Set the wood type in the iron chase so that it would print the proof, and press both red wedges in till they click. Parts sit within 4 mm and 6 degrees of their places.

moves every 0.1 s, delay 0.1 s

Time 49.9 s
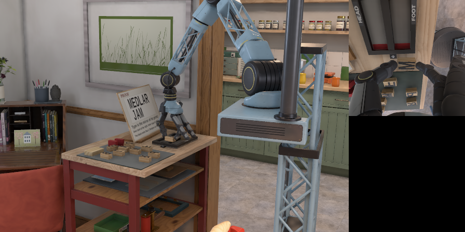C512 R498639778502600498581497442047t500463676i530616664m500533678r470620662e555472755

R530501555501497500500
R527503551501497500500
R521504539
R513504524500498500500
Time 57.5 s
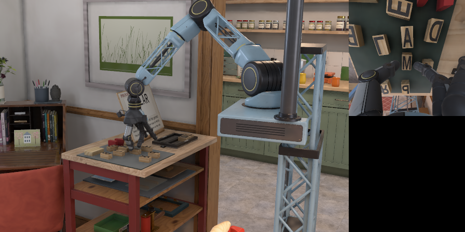C512 R455646750501600502554498584034t500470676i530624657m500528678r470622659e534493761

R501506500t500505500m500495500
R500504500t500508500
Rt500504500m500495500r500503497
Rt500504500m500495500
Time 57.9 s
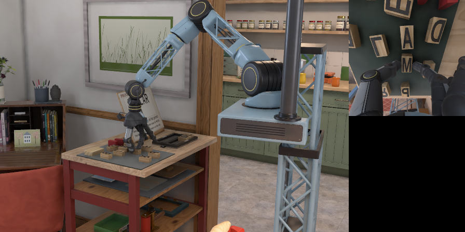C512 R455648750501600502554498584026t500475676i530624657m500524678r470621660e533495762

Rt500501500i500499501m500497499r500503497
Ri500496504r500501499
Ri500494505
Ri500496504r500500499
hold
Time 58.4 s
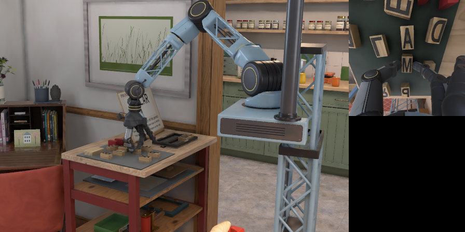C512 R455648750501600502554498584025t500475676i530620661m500523678r470619662e533495762

R500498500i500498502r500501499
R500493500i500499501
R502486502
R504477505i500501499
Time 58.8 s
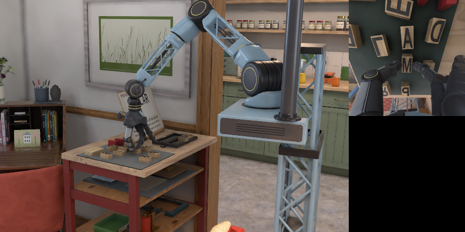C512 R455647750501600502554498584025t500475676i530619662m500523678r470615665e534494762

R510477515
R519483529
R529493543
R534497552
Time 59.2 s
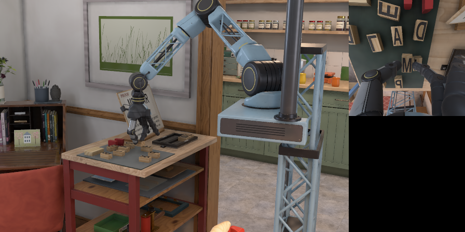C512 R460639758501600502553498584025t500475676i530617664m500523678r470615665e541489762

R537499555
R538500556
R538501557500500499500
R538501557
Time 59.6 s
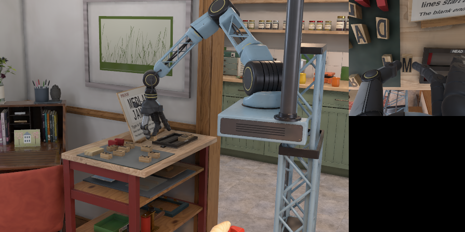C512 R474639781501600502553498584025t500475676i530617664m500523678r470615665e557491769

R537500556e533508511
R538499556e532509510
R538500556e532510509
R538501556e531513509
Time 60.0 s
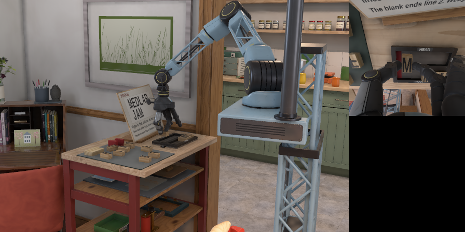C512 R489639804501600501553498585025t500475676i530617664m500523678r470615665e571495775

R536501554e527515509
R533502549e523515508
R525504538
R515504524
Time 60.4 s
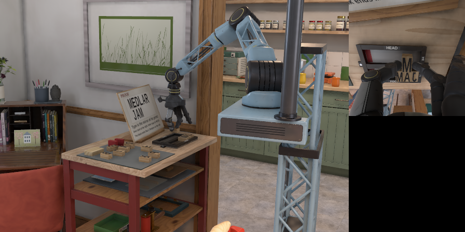C512 R503639825501600501553499584025t500475676i530617664m500523678r470615665e583501779

R506503511
hold
hold
R501499499
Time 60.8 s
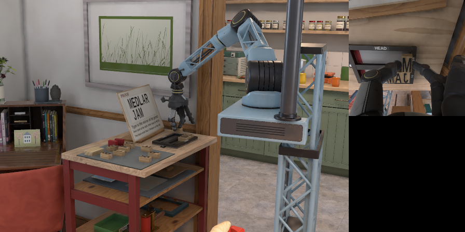C512 R505641829501600501554498584025t500475676i530617664m500523678r470615665e585504780

R500499499
hold
R499500500
hold
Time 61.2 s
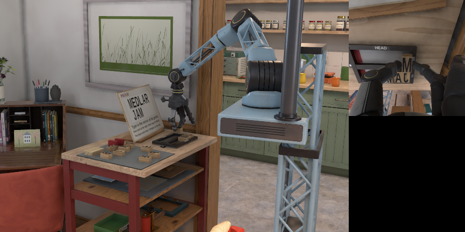C512 R505640829501600502554498584025t500475676i530617664m500523678r470615665e585504780

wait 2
R499503498501500502500
R499506497502500503500
R499509498502500503500
R500509499501500502500
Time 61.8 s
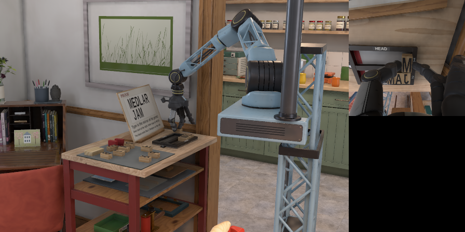C512 R505642829499600503554498584025t500475676i530617664m500523678r470615665e586504780

R500508500
R501506500
R500503499
R500502499
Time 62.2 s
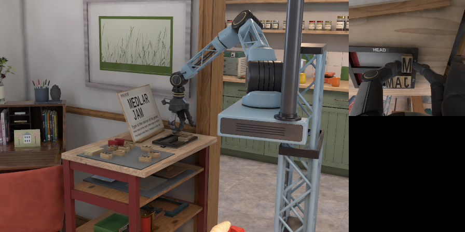C512 R505645829498600504554498584025t500475676i530617664m500523678r470615665e586505780

R501501499
R501502499
R501502500499500499500
R500503502499500498500
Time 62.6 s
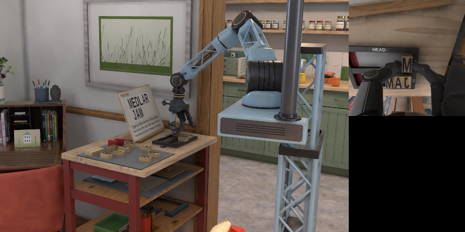C512 R505646828497600504554498584025t500475676i530617664m500523678r470615665e587505780

R499503503498500497500
R500503502
hold
R501500500500500499500
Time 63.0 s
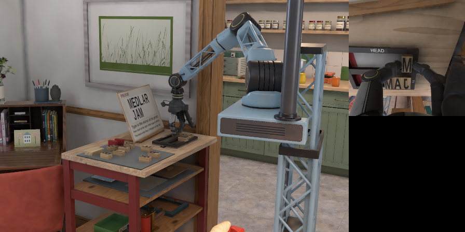C512 R505647829500600501553499585025t500475676i530617664m500523678r470615665e585508781

R500500500
hold
hold
hold
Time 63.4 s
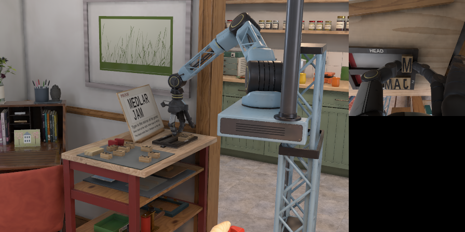C512 R505647829501600501553498585025t500475676i530617664m500523678r470615665e584508782

hold
R501499499
hold
hold
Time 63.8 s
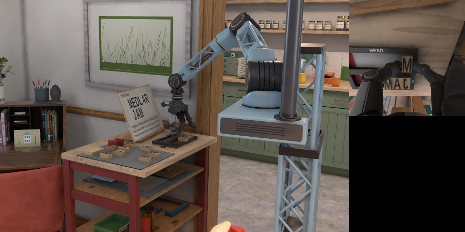C512 R505647829501600501553498585025t500475676i530617664m500523678r470615665e584508781

hold
Ri500502498m500499500r500503498
R500499500t500501500i500501499r500501499
Rt500499500i500501500m500501500r500499500
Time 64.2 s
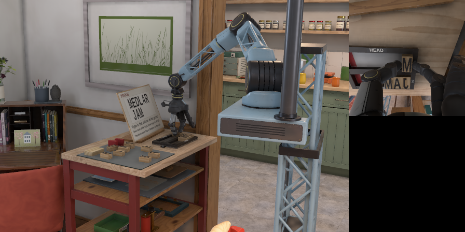C512 R506647829501600501553498585025t500475676i530616665m500523678r470616664e584508781

R500498500r500499501
R500496500t500498500m500501500
R500492499i500501500m500501500
R499486496500499501500t500498500i500505497r500504497
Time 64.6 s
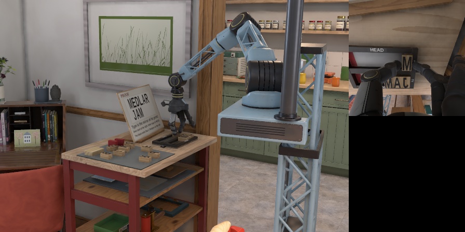C512 R506646829501600501553498585027t500473676i530616664m500524678r470616664e584507781

R496482489501497501500i500506495m500501500r500506495
R489485471502492503500t500496500i500506495m500504500r500506495
R480493451502487504500t500493500i500504496m500508500r500505495
R475498436502482506500t500490500i500502498m500510500r500504496
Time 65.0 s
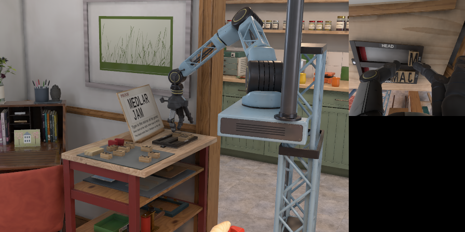C512 R503640822498600503547498588033t500471676i530623659m500527678r470621660e586502779

R471499430503480507500t500490500i500502498m500510500e492477488
R469500428502479508500i500505496r500505496e489479489
R467500431501479508500e487485492
R466500436500479508500i500502498e488493496
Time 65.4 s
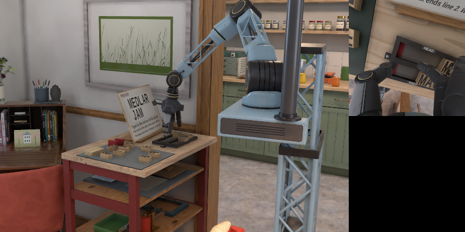C512 R492640794488599505521498598054t500461676i530624658m500538678r470622659e583492774

R465500440500479509500
R462500445500479509500
R459500450499479509500
R457501457498479508500
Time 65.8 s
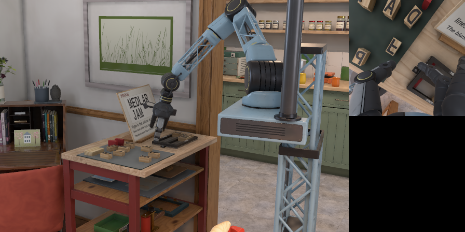C512 R477640770476597501492497600055t500460676i530625657m500539678r470625657e577490772

R456501463497479508500
R453500469497479508500
R451500475497480509500
R448501481496480509500
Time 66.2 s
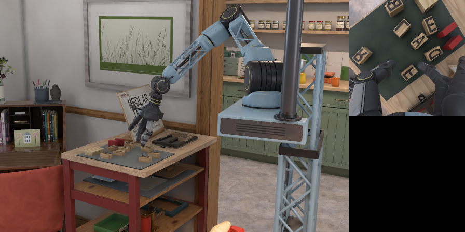C512 R459640755467594489464498593055t500460676i530625657m500539678r470625657e571500777

R447501486496480508500e488558519
R446501491495480507500e482557515
R446501495495481507500e478558511
R446501498495481507500e475562508
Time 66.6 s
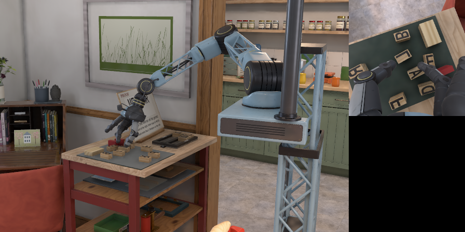C512 R438640749464589473439499579055t500460676i530625657m500539678r470625657e566521784

R446501501495481506500e469562503
R446502503495482506500
R448505503495483505500
R461506503496487504500
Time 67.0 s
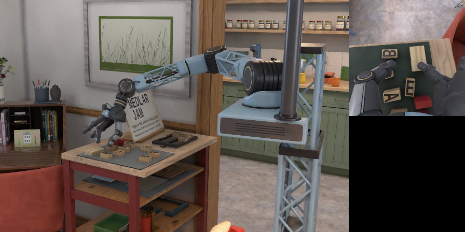C512 R416640748466584457421499561055t500460676i530625657m500539678r470625657e553546785

R476504502498492503500
R490502502
R497500501
hold
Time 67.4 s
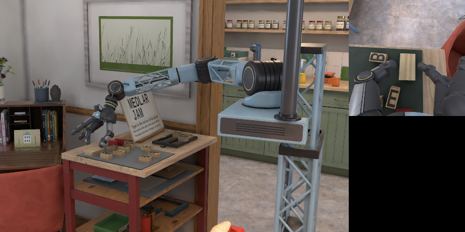C512 R407642749468581451415498552055t500460676i530625657m500539678r470625657e542558782

R500500499500500500500
hold
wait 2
R500501500
R499504501
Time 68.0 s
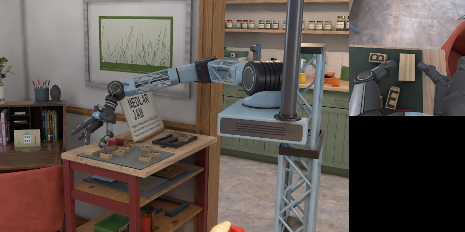C512 R407642749468581451415498552055t500460676i530625657m500539678r470625657e542558782

R499508501500499500500
R499511501
R500513501
R500512501
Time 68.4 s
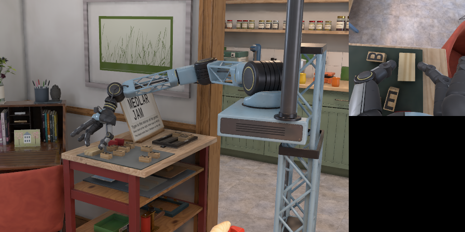C512 R407645749469581451414498552055t500460676i530625657m500539678r470625657e541560781

R500510500t500502500m500498500
R500506500t500506500m500495500
R500504500m500495500
Rt500506500m500495500
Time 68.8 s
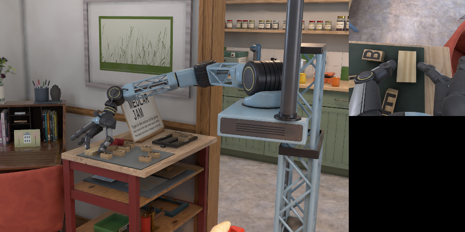C512 R407649749469581451414498552052t500461676i530625657m500537678r470625657e540562781

Rt500501500m500499500
Rt500503499i500498502m500496499r500498502
Ri500495505r500496504
Rt500504499m500495499r500495504
Rr500496503
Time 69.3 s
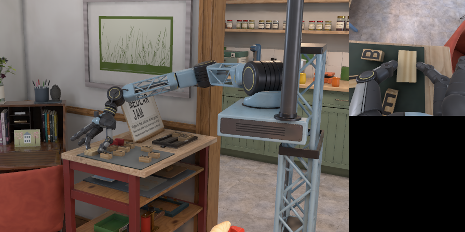C512 R407649750469581451414498552046t500464676i530623658m500534678r470623658e540563781

Ri500499501r500496503
R500497500r500494504
R500492500
R503483500500502500500e505485503
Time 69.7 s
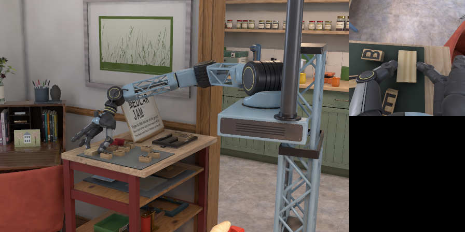C512 R407649750469581451414498552046t500465676i530618663m500534678r470616664e540563781

R507474501500504500500
R517471503500512500500
R530477506500522500500
R540485507500527500500
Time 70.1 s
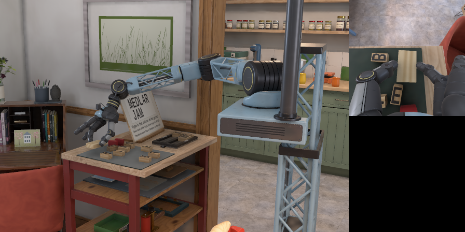C512 R411639751464582455421498561046t500465676i530619662m500534678r470614665e546555783

R539492506500525501500e544449506
R532498504500522501500e530450500
R528501505500521500500e519450495
R527500505499520499500e514454493
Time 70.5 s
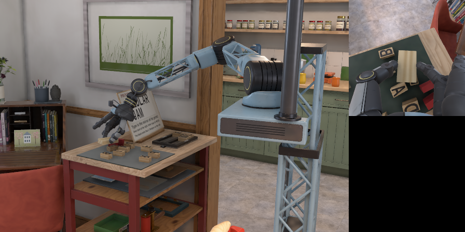C512 R425637753450581471446497584046t500465676i530619662m500534678r470614665e563534786

R523499505499516499500e510463493
R517499503500512500500e505471493
R514500503500510500500e501474492
R513499503500510500500e498473491
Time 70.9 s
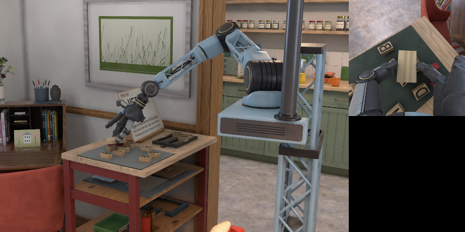C512 R433637756445581482466498594046t500465676i530619662m500534678r470614665e568519784

R513499503500510499500e494472489
R513500501500510499500e495475490
R513500501500509500500e501484494
R513500501500510500500e511498501
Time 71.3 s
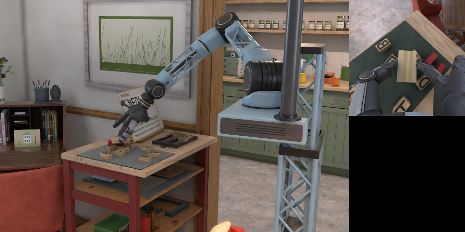C512 R439637757443582489479498598046t500465676i530619662m500534678r470614665e566508780

R517501503500513499500e526517510
R521501504500517500500
R525500507500520500500
R526499507500522500500
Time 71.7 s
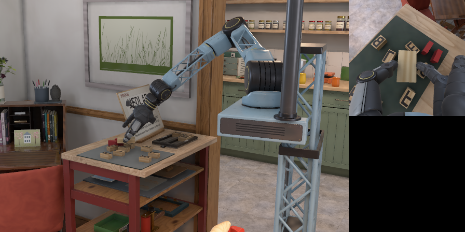C512 R446637759442582501499498600046t500465676i530619662m500534678r470614665e576513783

R529499508500526500500e536538510
R536500511501533500500
R543500515501538500500
R544500516501542500500e515530505
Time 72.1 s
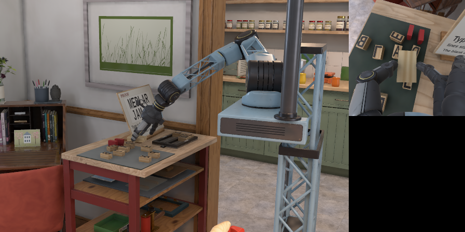C512 R459636764447582523537498593046t500465676i530619662m500534678r470614665e590527787

R543501518500544500500e505527504
R542502520500544500500e495522503
R540501522501544499500e488516503
R538501522501544498500e484515503
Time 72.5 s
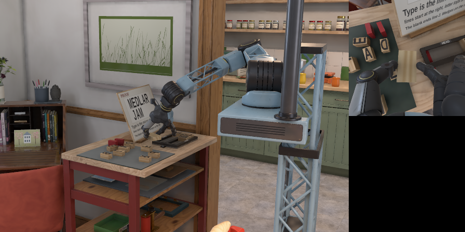C512 R477636772468581549583500556046t500465676i530619662m500534678r470614665e595538789

R537501524500545498500e482512502
R535501526500545499500e481503501
R533501527500544498500e483504501
R532501528500543498500e484494500
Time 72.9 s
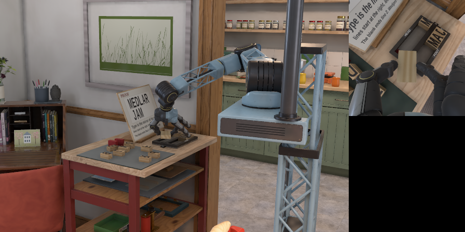C512 R492637783501581558600500498046t500465676i530619662m500534678r470614665e591542789

R529504526500539498500e483487499
R522508520500531499500e483481498
R514511513500520499500e485485498
R507510506500510499500
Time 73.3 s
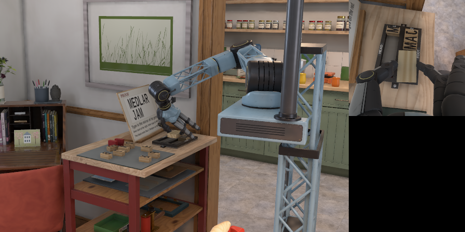C512 R503639792529582550587499451046t500465676i530619662m500534678r470614665e586539789

R502507502
hold
hold
hold
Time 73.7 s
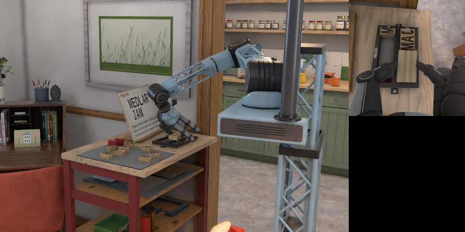C512 R504641793532581549585498447046t500465676i530619662m500534678r470614665e583538789

R502503502499500499500
R503507503498500497500
R502510503498499497500
R500510501498499498500
R500508500499500499500
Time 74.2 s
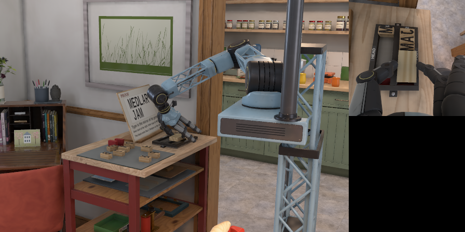C512 R504644794535581547585495447046t500465676i530619662m500534678r470614665e582539789

R500506500
R499504500
R499502500
R499502500
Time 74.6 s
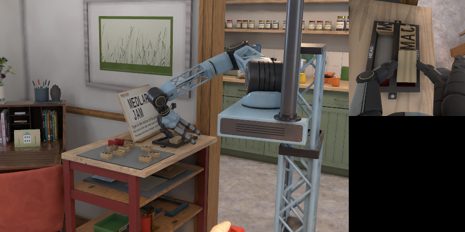C512 R504646795535581546585493447046t500465676i530619662m500534678r470614665e581540789

R499502500500500501500
R500501501501500501500
R502500502501500502500
R503500502501500502500
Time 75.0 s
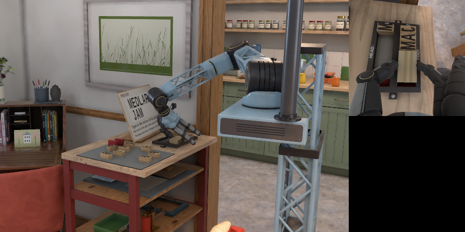C512 R504647795534581547585495447046t500466676i530619662m500535678r470614665e581540789

R503500502501500502500
R502500501
hold
hold
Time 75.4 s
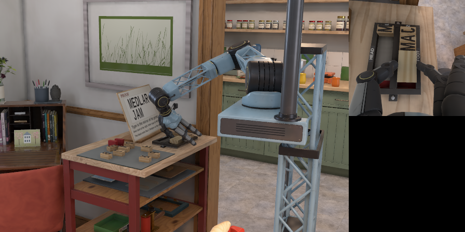C512 R505647796532581548585498447046t500465676i530619662m500535678r470614665e584540789

Rt500501500m500497500
Rt500501500m500499500
Rt500499500m500501500
hold
Rt500498500m500501500
Rt500496500i500501499m500502500r500503498
Ri500503497m500501500r500507495
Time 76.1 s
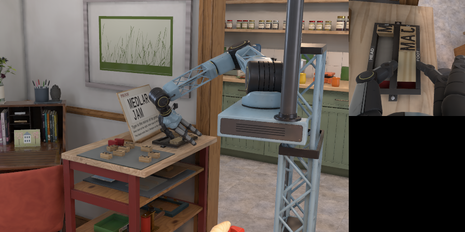C512 R505647796532581548585498447049t500464676i530619662m500536679r470614665e584540789

Ri500505496r500508494
Rt500499500i500505496r500507495
Rr500505496
Ri500504496
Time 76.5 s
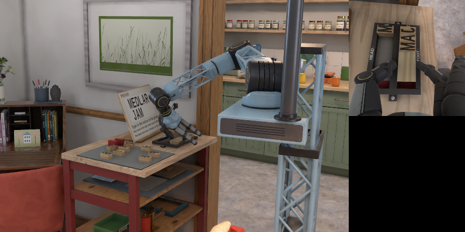C512 R505647796532581548585498447053t500461676i530621661m500537679r470622659e584540789

hold
hold
R500497500
R500492499
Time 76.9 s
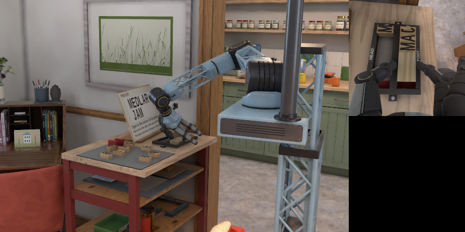C512 R505647796532581548585498447053t500461676i530624657m500537679r470624657e584540789

R497485499500502501500e503496500
R492481497499505501500t500499500m500501500
R479485493496513503500t500498500
R465493487494521505500e467503499
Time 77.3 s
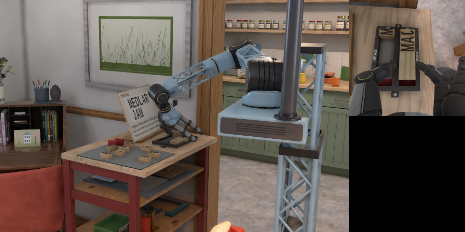C512 R504642795533582547583498444053t500461676i530624657m500537679r470624657e584538789

R452498483493530507500e453503497
R444498480493535509500e454512497
R441498479493537511500
R442500479494537513500
